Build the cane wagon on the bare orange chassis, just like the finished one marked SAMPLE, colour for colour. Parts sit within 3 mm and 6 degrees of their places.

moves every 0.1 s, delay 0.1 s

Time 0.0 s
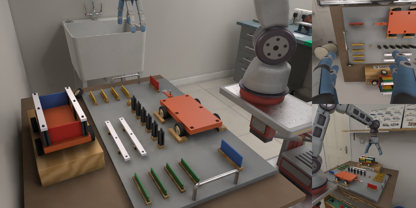C529 R477556499500600500542500409126t518426647i518574647m482574647r482426647e564464479

hold
B500499503
B500495509
B500490519
B500485529
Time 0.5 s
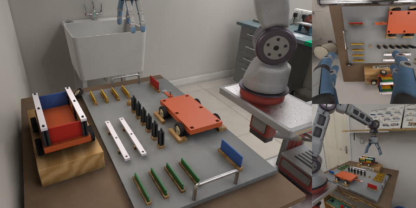C529 R476556497500600500544500410126t518426647i518574647m482574647r482426647e564464479

B499480539
B499475548
B498470557
B496466564
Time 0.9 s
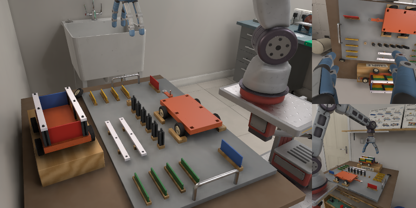C529 R474556484500600500554500416126t518426647i518574647m482574647r482426647e564464476

B494462571
B492459577
B489456581
B486455584
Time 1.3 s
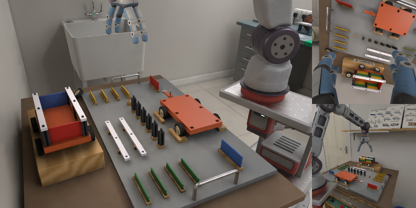C529 R477556461500600500570500428126t518426647i518574647m482574647r482426647e565464471

B482454587
B479454589
B477455588
B475458586
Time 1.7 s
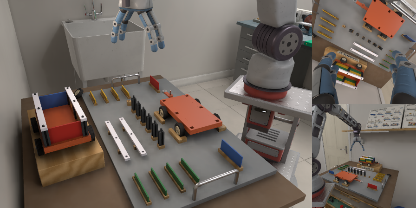C529 R488556438500600500585500447126t518426647i518574647m482574647r482426647e572464469

B473462584
B472465581
B473469576
B474473570
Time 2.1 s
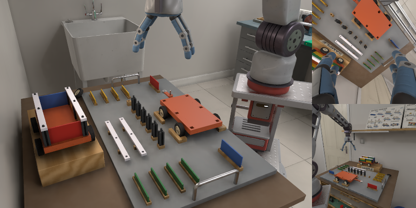C529 R509556422500600500595500468126t518426647i518574647m482574647r482426647e582464471

B475478564
B477482556
B481485547
B485489538
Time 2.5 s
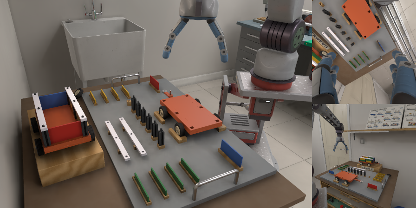C529 R529556414500600500599500485126t518426647i518574647m482574647r482426647e593464475

B488493529
B492496519
hold
hold
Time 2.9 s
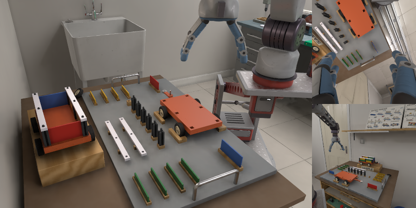C529 R538556411500600500600500492126t518426647i518574647m482574647r482426647e598464478

hold
R494501507500508500500t500503500i500497500m500497500r500503500 B500500501
R486504515500518500500t500506500i500494500m500494500r500506500
R475512527500532500500t500509500i500491500m500491500r500509500
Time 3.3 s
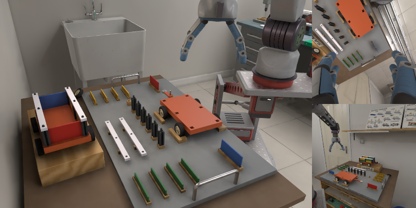C529 R537556413500600500599500486126t518428647i518572647m482572647r482428647e598464478

R466520535500542500500t500511500i500490500m500490500r500510500
R461526541500549500500t500509500i500489500m500489500r500511500
R460527542500551500500t500507500i500489500m500489500r500511500
R461529543500551500500t500505500i500489500m500489500r500511500
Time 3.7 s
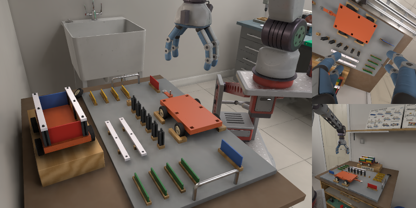C529 R523564426500600499574499433103t518440647i518559647m482559647r482441647e593465480

R461530542501550501500t500505500i500489500m500489500r500511500
R461530542501550501500t500506500i500489500m500489500r500511500
R461531541501550501500t500507500i500489500m500489500r500511500
R461532542500550500500t500508500i500489500m500489500r500511500
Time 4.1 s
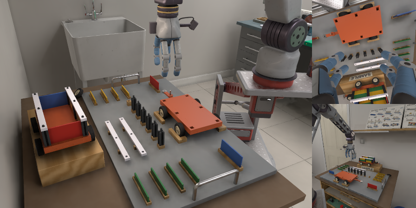C529 R507576443500600500513500401084t518447647i518547647m482547647r482454647e582469482

R461533541500549500500t500509500i500489500m500489500r500511500
R462533541500548501500t500509500i500488500m500488500r500512500
R463534539501548501500t500509500i500488500m500488500r500512500
R464535538501546501500t500509500i500488500m500488500r500512500
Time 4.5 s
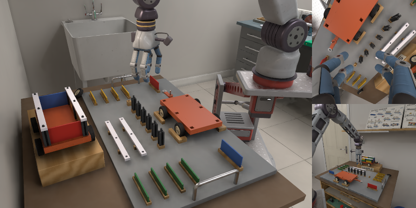C529 R491590459500600500448500415060t518458647i518534647m482534647r482466647e568475485

R467536535500543500500t500509500i500489500m500489500r500511500
R475531527500532501500t500510500i500494500m500494500r500506500
R484525518500521501500t500511500i500495500m500495500r500505500
R492513508501510501500t500511500
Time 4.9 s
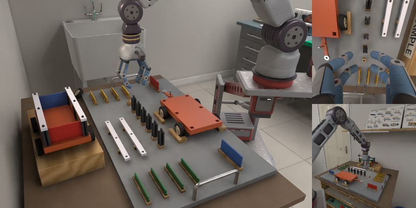C529 R479603472500600500412500453038t518469647i518522647m482522647r482478647e555485489

Rt500504499i500493498m500493498r500507498
R500500500500500500500t500511496i500483493m500483493r500517493
R501500500t500503500i500501500m500501500r500499500
hold
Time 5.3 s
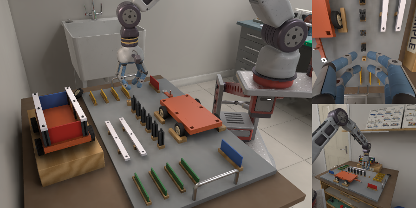C529 R478605473500600500409500458016t518480645i518512644m482512644r482488644e552487490

R500503499t500496502i500512503m500512503r500488503
R499510498
R499517497
R499522497
